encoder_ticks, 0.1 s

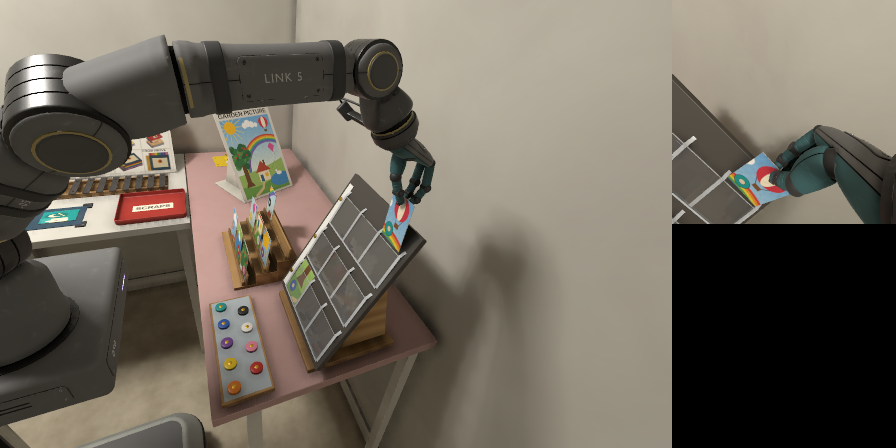R joints 30 42 42 51 -33 60 5, 646 -91 368, -2 -6 -100, 100 -6 -2, 0, tips 13 34 104, 18 43 105, 4 43 105. Torso joints 580. Base. Camera 333 -450 611, 39 73 -56, 91 -40 11
2395,2522,2528,2626,1676,2726,2103,0,13,34,104,18,43,105,4,43,105,580,0,0,2048

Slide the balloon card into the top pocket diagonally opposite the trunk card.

2423,2539,2557,2621,1709,2724,2049,0,14,42,101,17,37,103,4,41,104,580,0,0,2048
